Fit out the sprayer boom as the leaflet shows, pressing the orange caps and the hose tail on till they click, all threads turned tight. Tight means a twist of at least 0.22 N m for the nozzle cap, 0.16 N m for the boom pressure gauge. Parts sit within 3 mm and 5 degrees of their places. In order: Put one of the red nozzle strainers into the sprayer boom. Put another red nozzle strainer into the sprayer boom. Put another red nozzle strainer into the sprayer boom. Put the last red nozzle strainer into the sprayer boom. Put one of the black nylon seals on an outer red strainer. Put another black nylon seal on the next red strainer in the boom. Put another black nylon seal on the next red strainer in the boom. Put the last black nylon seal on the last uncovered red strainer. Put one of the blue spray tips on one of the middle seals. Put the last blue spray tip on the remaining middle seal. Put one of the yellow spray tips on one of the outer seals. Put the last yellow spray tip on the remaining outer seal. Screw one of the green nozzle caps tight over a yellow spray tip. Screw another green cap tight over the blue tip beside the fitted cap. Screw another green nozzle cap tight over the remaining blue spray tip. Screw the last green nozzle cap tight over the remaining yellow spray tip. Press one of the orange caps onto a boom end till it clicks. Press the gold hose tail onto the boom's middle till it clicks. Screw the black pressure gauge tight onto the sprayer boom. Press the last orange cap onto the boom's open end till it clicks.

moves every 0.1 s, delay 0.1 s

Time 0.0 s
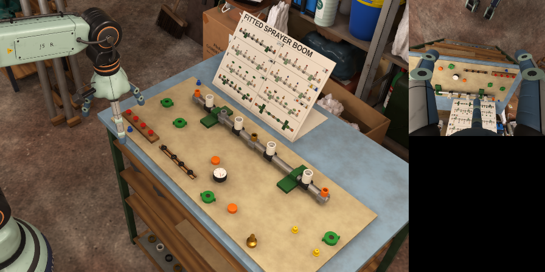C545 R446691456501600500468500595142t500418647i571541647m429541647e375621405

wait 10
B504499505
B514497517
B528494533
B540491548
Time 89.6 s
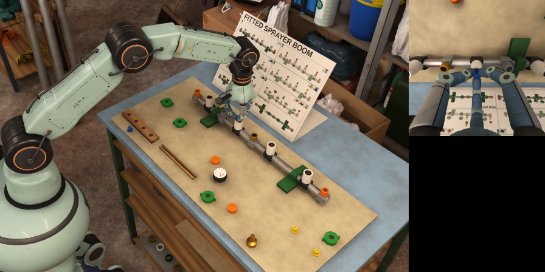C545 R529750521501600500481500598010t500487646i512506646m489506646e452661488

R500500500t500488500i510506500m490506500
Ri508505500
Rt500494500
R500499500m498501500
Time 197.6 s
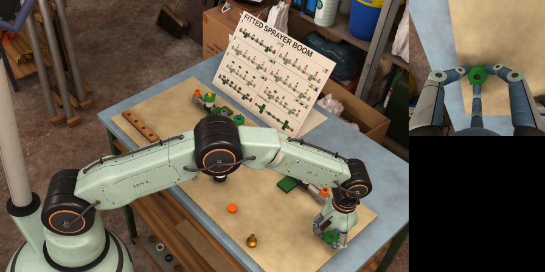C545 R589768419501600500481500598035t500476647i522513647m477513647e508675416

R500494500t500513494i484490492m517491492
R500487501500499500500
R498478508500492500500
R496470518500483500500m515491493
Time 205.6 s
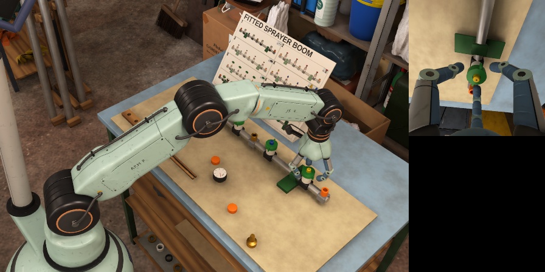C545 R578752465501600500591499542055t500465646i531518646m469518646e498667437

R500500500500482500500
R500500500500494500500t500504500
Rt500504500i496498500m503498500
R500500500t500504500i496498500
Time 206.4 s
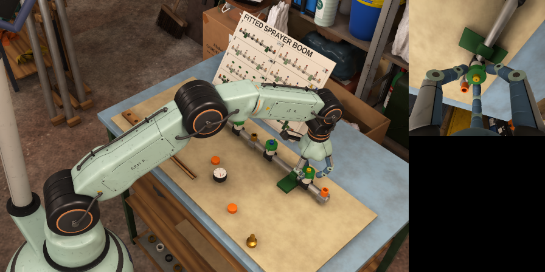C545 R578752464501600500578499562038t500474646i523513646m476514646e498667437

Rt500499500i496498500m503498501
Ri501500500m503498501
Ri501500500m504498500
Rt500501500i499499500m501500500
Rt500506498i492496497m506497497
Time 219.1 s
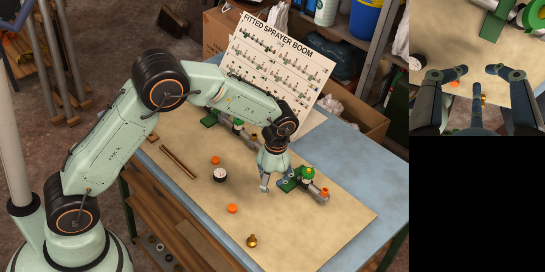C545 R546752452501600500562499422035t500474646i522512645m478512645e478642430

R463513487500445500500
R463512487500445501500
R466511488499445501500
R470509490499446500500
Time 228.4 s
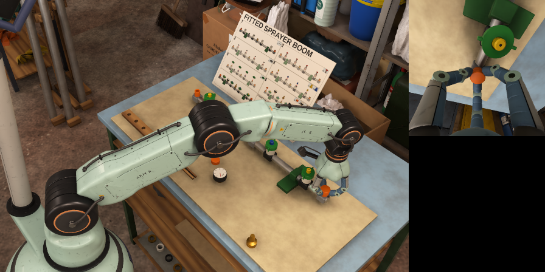C545 R589757451501600500586499551021t500483645i517509645m484510645e506677431

Rt500531478i462479467
Rt500525485i469483478m530482477
R500499500t500509496i488493495m512493495
Rt500499500i501500500m499500500
R500500500t500497500i502502500m498501500
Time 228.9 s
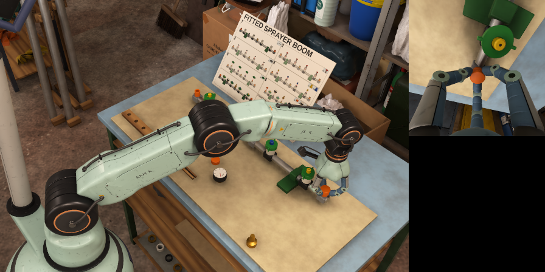C545 R589757451501600500586499551023t500482646i518509645m483511646e505676431

Rt500496499i503503499m496502499
Rt500493500i505504500m494503500
Rt500493501i505504501m494503501
R500498500i503502501m497501501
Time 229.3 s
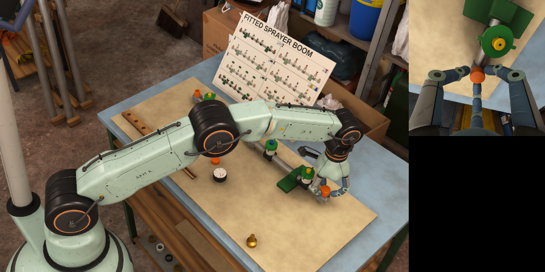C545 R589757451501600500586499551034t500476645i522513645m478513646e505676431

R500485500i501501501
R498473498
R484475489
R469485479500499500500t500498500i501500500m499501500
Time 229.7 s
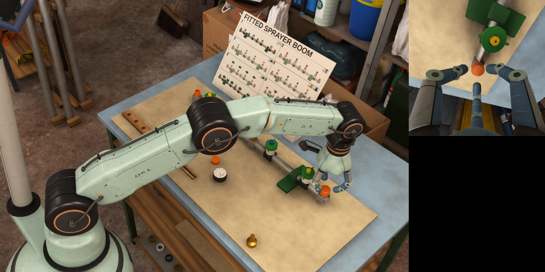C545 R588750450501600500586499551039t500473646i524514646m476514646e504674431

R460495473500493500500
R456503472500485501500t500499500
R455507472499477501500m499500500
R456509472499471501500
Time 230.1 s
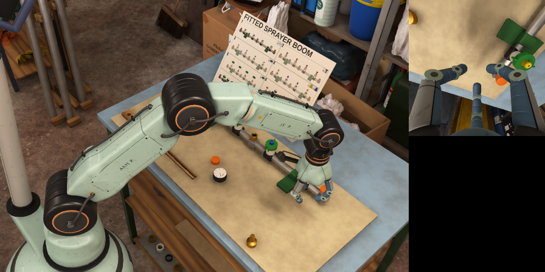C545 R570748439502600500577499564042t500471646i525514646m475515646e492654426

R456509472499469501500
R455509471500468501500
R455509471500468501500
R457508473499469501500
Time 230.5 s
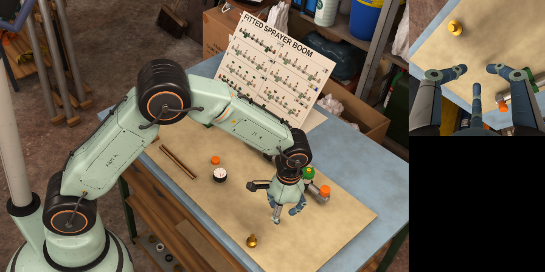C545 R551752426502600500539499592042t500471646i525514646m475514646e480641421

R462507476499468500500
R470505481500469500500
R480502487499474501500
R489501493499481501500
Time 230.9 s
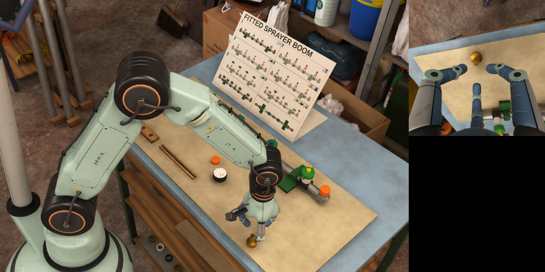C545 R536755416502600500494500600042t500471646i525514646m475514646e471634417

R495501497500490501500
hold
hold
hold
R500506501
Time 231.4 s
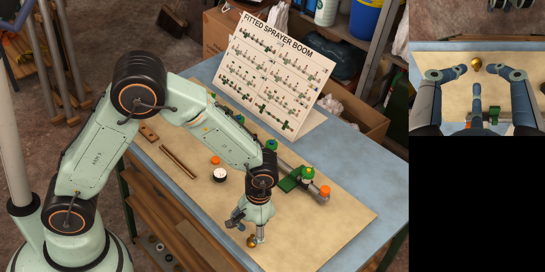C545 R534755415501600500481500598042t500471646i525514646m475514646e470634416

R500513501
R501520500
R500523500
R500522500
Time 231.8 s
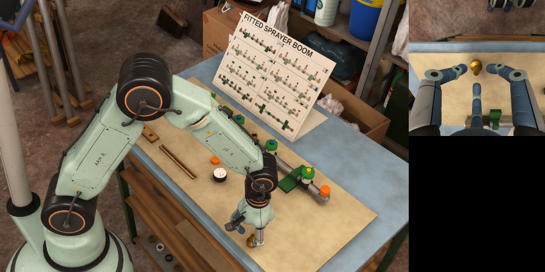C545 R534760415501600500481500598042t500471646i525514646m475514646e473636416

R500517500t500504500i496498500m504498500
R500511500
R500506500t500504500m504498500
Rt500504500i496498500m504498500
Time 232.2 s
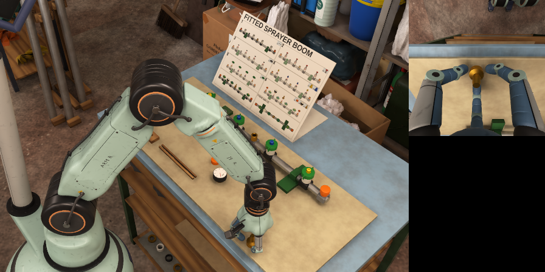C545 R534767415501600500481500598038t500473646i524513646m476514646e478639417

Rt500504500i496498500m504498500
Rt500504500i496498500m504498500
Rt500505500i496498500m504498500
Rt500499500i496498500m500499500
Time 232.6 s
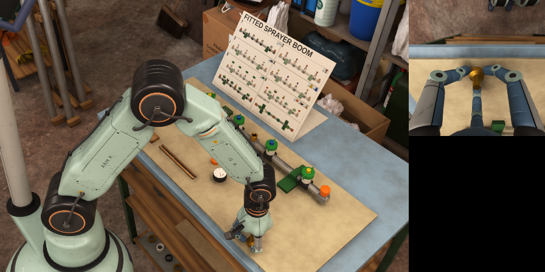C545 R534768415501600500481500598027t500478647i519511647m482511647e478639417

Rt500504498i495497497m505496497
R500500501t500509496i489493494m512493494
R500495501t500512495i487493493m515492493
R500488504i488493494m514493493
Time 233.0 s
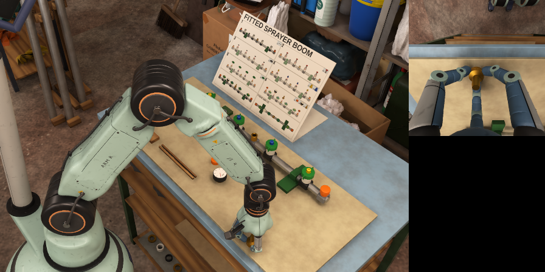C545 R534768415501600500481500598024t500479646i517510646m483510646e478639417

R501483516
R503482530
R504481543t500511495i488492493m513492493
R505481552
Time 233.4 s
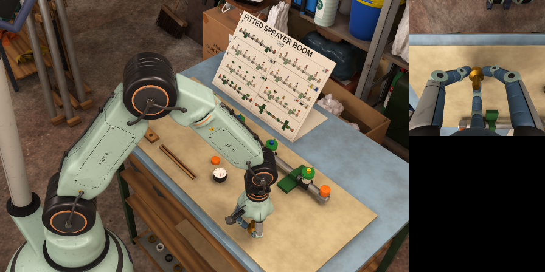C545 R535761425501600500481500598024t500480646i517510646m483510646e474637419

R505482555
R505484556t500512495i486492493m514491493
R505485556m515491492
R506486556
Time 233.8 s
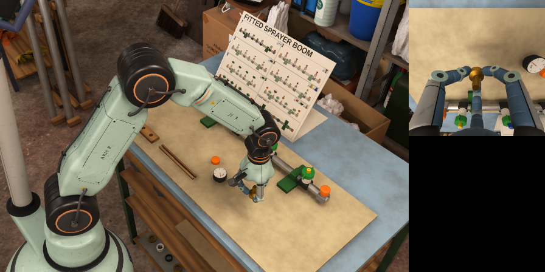C545 R537753449501600499481501598024t500480646i517510646m483510646e472637427

R506487557
R505488556
R505489557
R505490557
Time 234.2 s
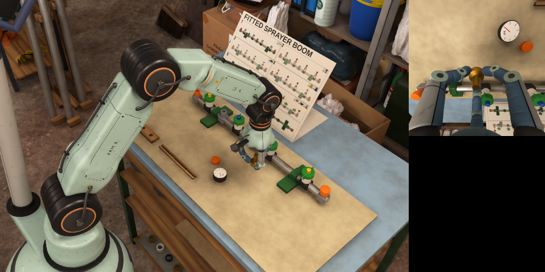C545 R539747474501600500481501598024t500480646i517510646m483510646e473640437

R505492558
R505494556
R504497547
R503499537
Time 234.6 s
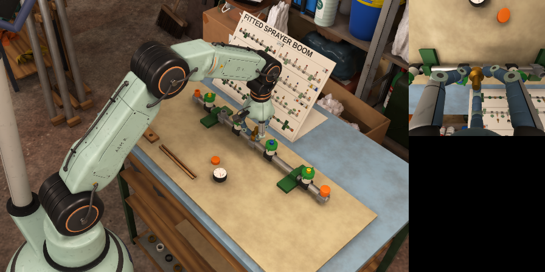C545 R541744498501600500481501598024t500480646i517510646m483510646e476649448

R502501524
R501502513
R501501505t500513494i487491493
hold
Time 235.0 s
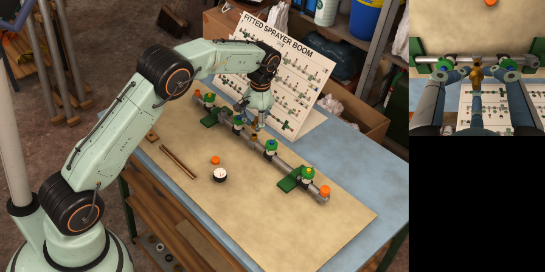C545 R542745508501600500481500598024t500480646i517510646m483510646e478655454

hold
hold
R500505500
R499510500
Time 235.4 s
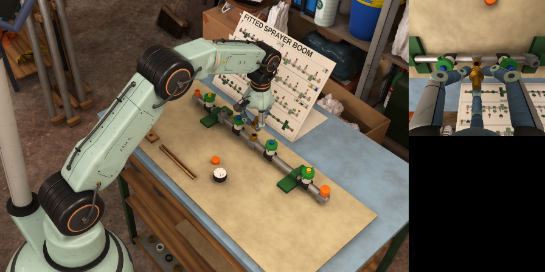C545 R542745508501600500481500598023t500480646i517509646m483510646e478655454

R499513500
R499513499
R500513499
R500512500
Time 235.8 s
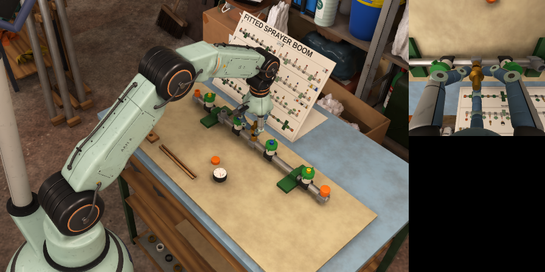C545 R541750508501600500481500598023t500480646i517509646m483510646e479656455

R500512500
R499511500
R499508500
R500505500
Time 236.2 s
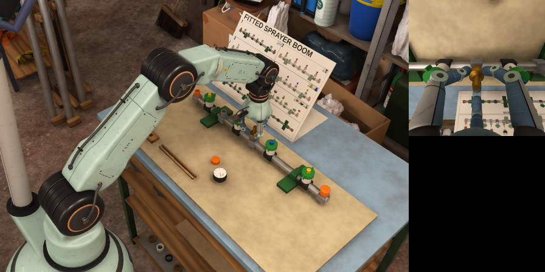C545 R541755508501600500481500598023t500480646i517509646m483510646e480658456

R500503500
hold
Rm514490492
hold
Rt500516492i483488490m518488489
Rt500526485i470481478m530481477
Rt500533478i463477467m538477466
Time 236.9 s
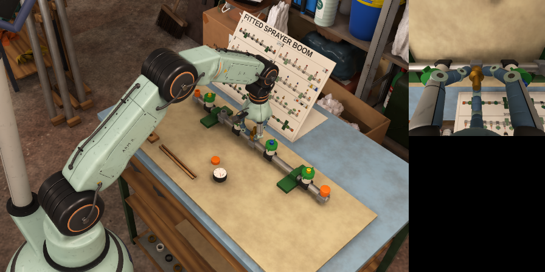C545 R541756508501600500481500598023t500480646i517509646m483510646e480659456

R500504500
R500506500
R500509500t500533478
R500512500
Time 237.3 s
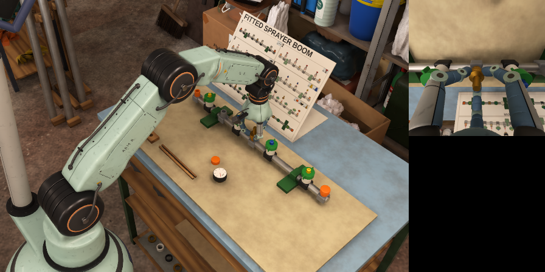C545 R541756508501600501481500598022t500481645i516509645m484510645e480659456

R499513500
R499515500t500532479i463479467m537478467
R499516500
R500517501
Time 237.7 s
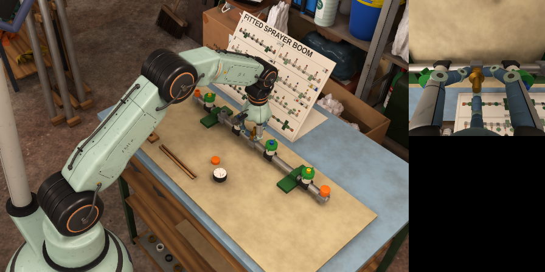C545 R541758507502600501481499598021t500482645i515509644m484510644e481659456

hold
hold
R499512501
R499508500
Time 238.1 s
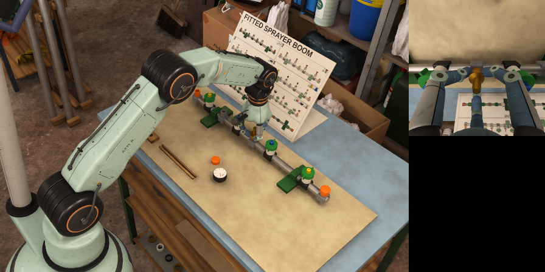C545 R541758507502600501481499598021t500482645i515509644m484509644e481659456

R500504500
R500501501
R500499501
R500498500
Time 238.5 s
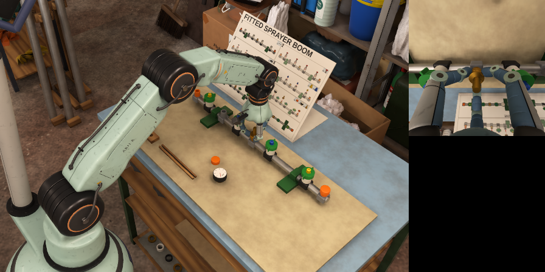C545 R541757507501600500481500598021t500481645i515509644m484509644e480659456

R500498500
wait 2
Rt500517491i479488487m522487487
R499500500t500499500i499500500m501500500
Rt500498500i501501500m499501500
Rt500497500i503502500m497502500
R500501500t500497500
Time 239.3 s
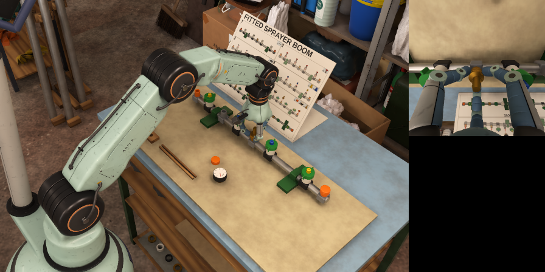C545 R541757508501600501481500598026t500478645i517510645m482511646e480659456

Ri502501500
R500497500t500499500i502501500m498501500
R500479500t500498501i503502501m497502501
R498463497t500497501i504502501m496502501
R487467482
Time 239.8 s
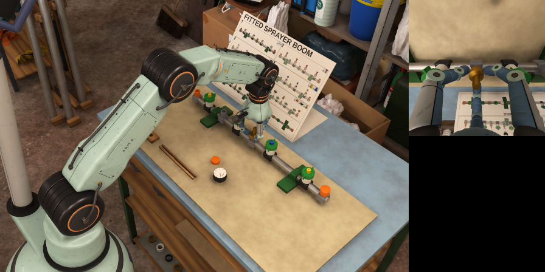C545 R541754508501600500481500598032t500476646i520512645m479512646e480658456

R474484467t500493500i507504501m494503500
R465500458t500490500i510505501m491505500
R462511455t500491500
R464517456
